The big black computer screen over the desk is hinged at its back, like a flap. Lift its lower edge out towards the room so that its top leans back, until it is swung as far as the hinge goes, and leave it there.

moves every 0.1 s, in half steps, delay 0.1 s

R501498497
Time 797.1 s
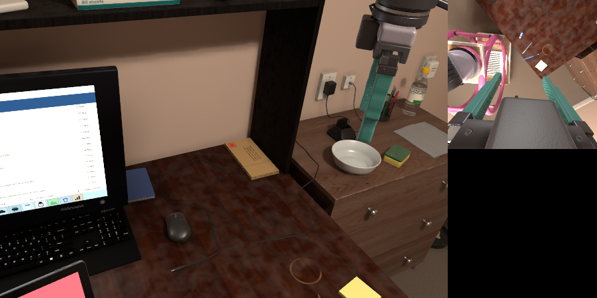C535 R555573370500600500532500595080e551500273

R489510505502498504500
R473528518502496508500
R455550530502494513500
R440564542502492517500
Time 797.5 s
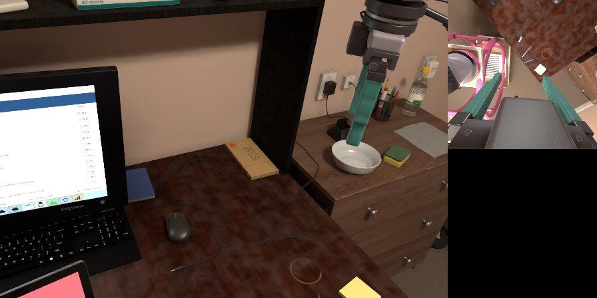C535 R551577373496600501530501595080e551500275

R433572545503490519500
R431574549503490519500
R431574549504490521500
R431574549504490521500
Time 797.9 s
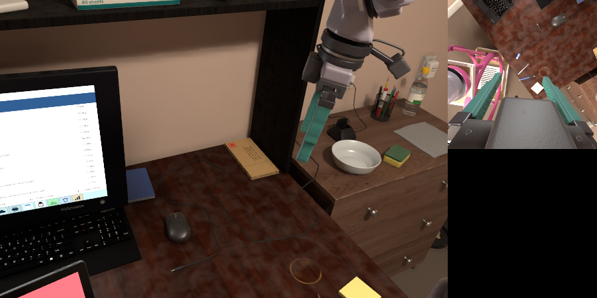C535 R536593383483599501523503597080e550499288

R432574548504490521500
R432572548504490521500
R431572549504492521500
R431572549504492521500
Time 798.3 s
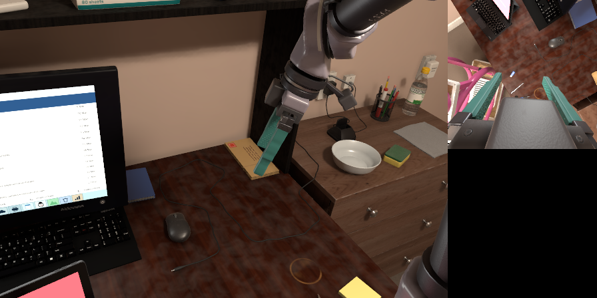C535 R521610394469595500515505599080e548501307

R433572550504490521500
R436572551504490521500e499534599
R434572552504490521500
R434570552504490521500
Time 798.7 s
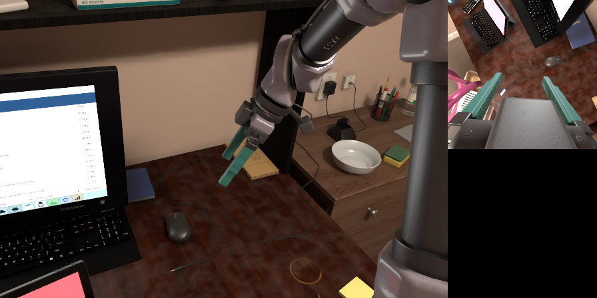C535 R507626405456590499507505600080e546507328

R432570552506490520500
R436570551506492520500
R434570552504492521500
R435570553504490521500
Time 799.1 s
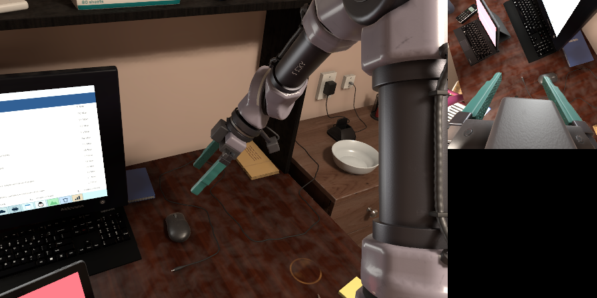C535 R492642416444583497500503600080e546518349

R436570555504490521500
R438570554504492521500
R438570554504492521500
R439570556504492521500
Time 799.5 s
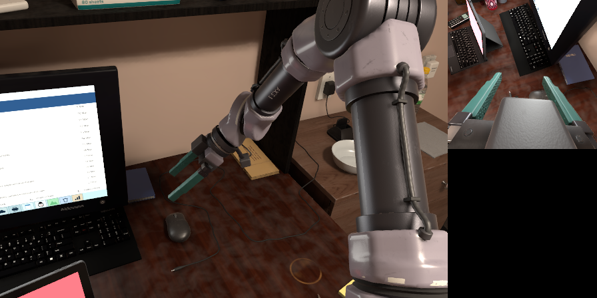C535 R478658428433574494492501600080e547536369

R440568558503492519500
R441568560504492516500
R445564555504496512500
R455556548
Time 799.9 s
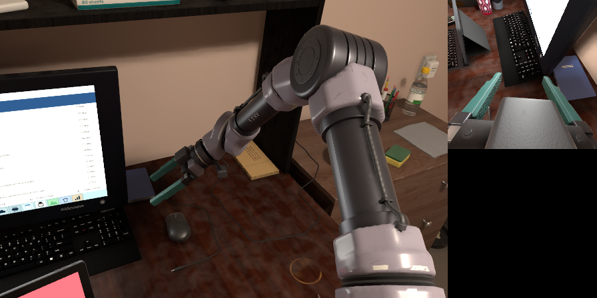C535 R465673441425565490485499599080e545559385

R465542538502500504500
R476530528
R486518516
hold
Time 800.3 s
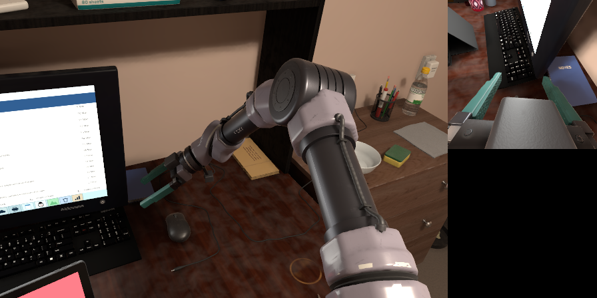C535 R458682449424564490485498599080e540575391

R500498500
hold
hold
hold
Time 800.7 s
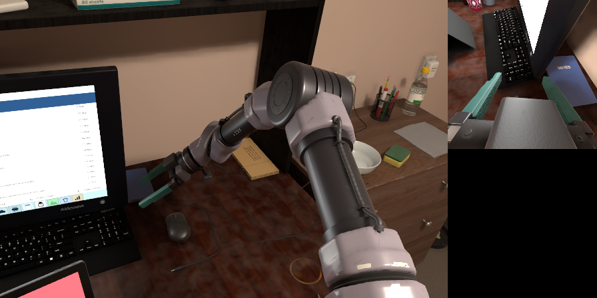C535 R458683449424564490485498599080e539576391

hold
R503494496
hold
R503494496
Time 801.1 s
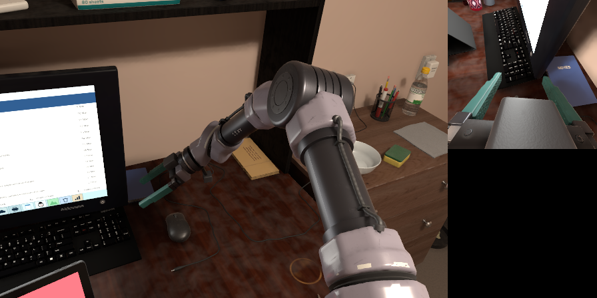C535 R458683449423564490485498599080e539576391

hold
R501496497
R500498500
R489508514
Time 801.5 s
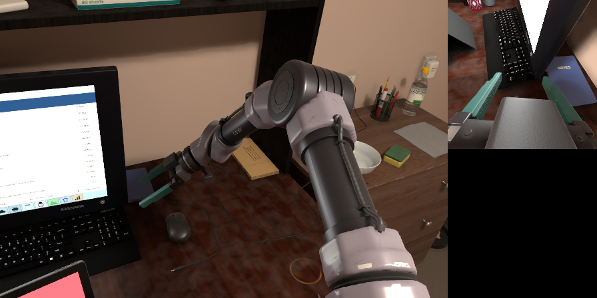C535 R458682449423564490485498599080e539576391

R478522531
R462534535
R451540532
R444538517
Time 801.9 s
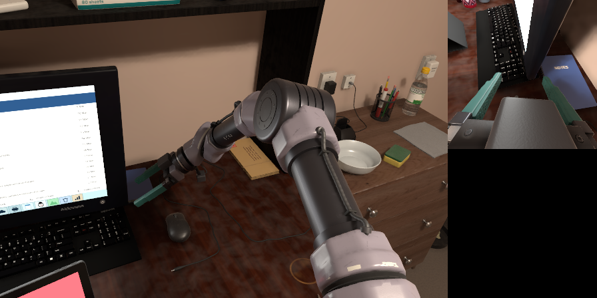C535 R452688455424564490485498599080e535584393

R445534503
R454528490
R463522481
R479512477
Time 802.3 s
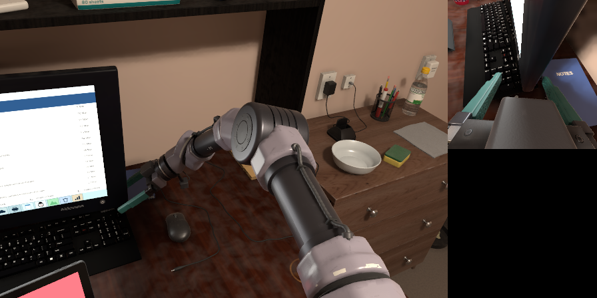C535 R441696456424564490485498599080e526596393

R488504472e492484497
R502494472496500497500e494478496
R506490472491500496500
R512484462486500494500
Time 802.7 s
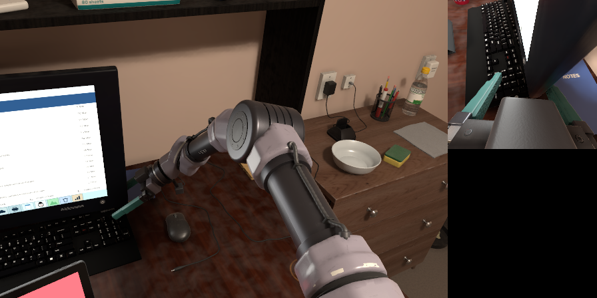C535 R439698452424565489485499599080e524595393

R514480452484500495500
R517478449484502495500
R516476447483502493500
R516476447483502493500
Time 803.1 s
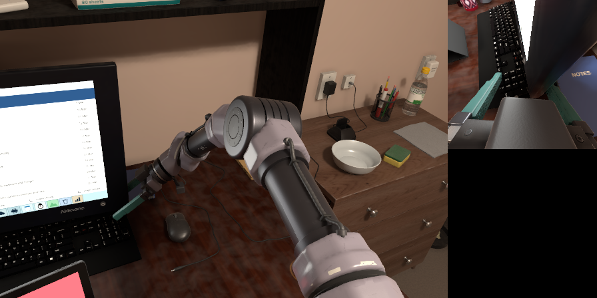C535 R441695448427566481485511598080e522592392

R515474450484502495500
R514472452484502495500
R514472452483504493500
R513472455484504495500
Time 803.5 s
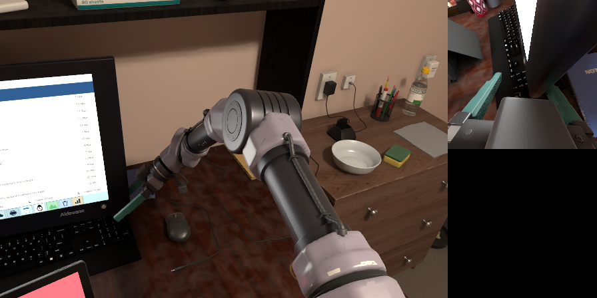C535 R443692442430566474485523596080e521588391

R511472456487502496500
R510474461488502495500
R507478465489504497500
R505482470
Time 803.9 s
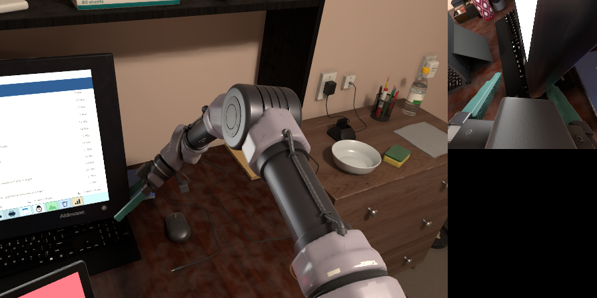C535 R444690439432566468486531594080e521585390

hold
hold
R503492487504502500500
R504496503511502503500
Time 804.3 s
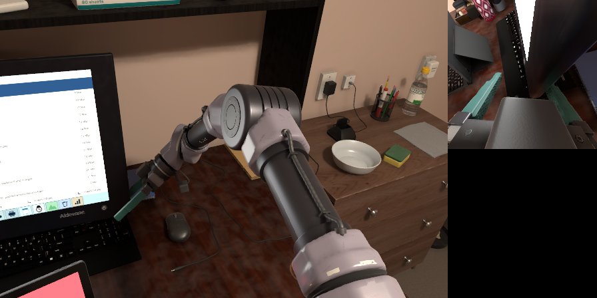C535 R444689439432566467486532594080e521585390

R514488520
R532474536504504500500
R554456540
R567440535
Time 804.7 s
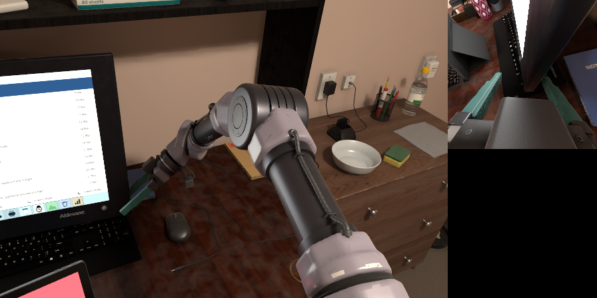C535 R449686443431566471486527595080e523585390

R573424519
R569420499
R563412483e537420479
R557412471e530416471
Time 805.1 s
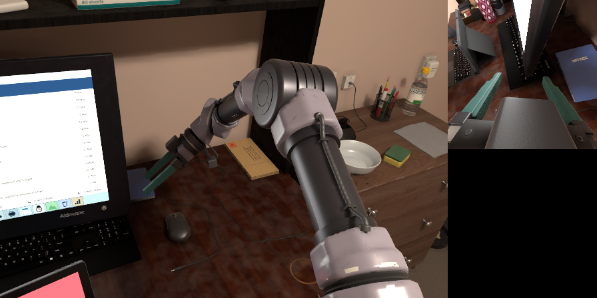C535 R463671446431566472487527595080e532574389

R549410459
R544414455
R533426459
R522442464
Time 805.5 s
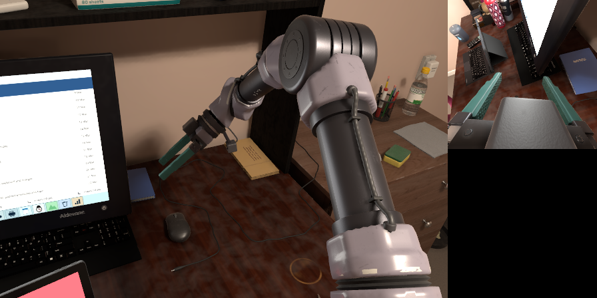C535 R474652439431566472487527596080e539554382

R511468478
R504486491
hold
hold
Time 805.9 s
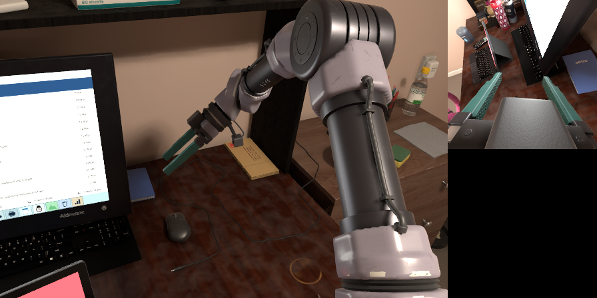C535 R476647435431567472487527595080e541547377

hold
hold
hold
hold
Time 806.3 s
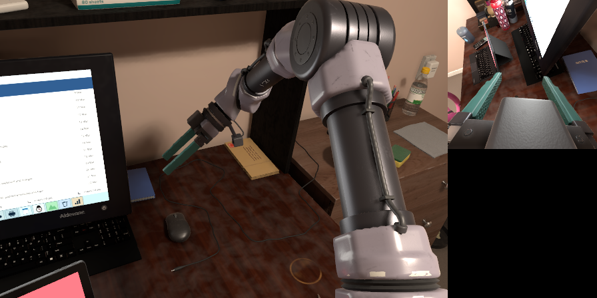C535 R476647435431566472487527595080e541547377

hold
hold
hold
hold
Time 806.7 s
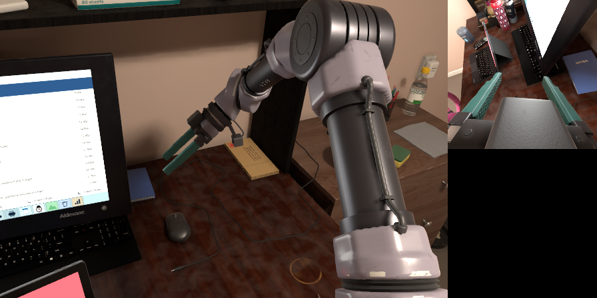C535 R476647435431566472487527595080e541547377

hold
hold
hold
hold
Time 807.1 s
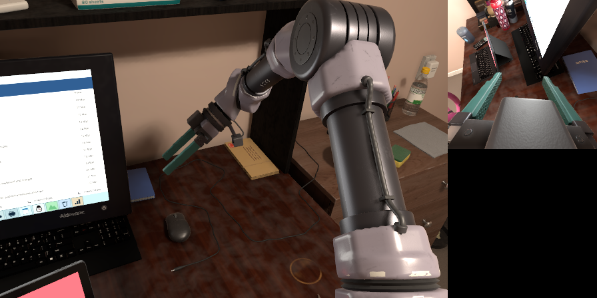C535 R476647435431566472487527595080e541547377

done
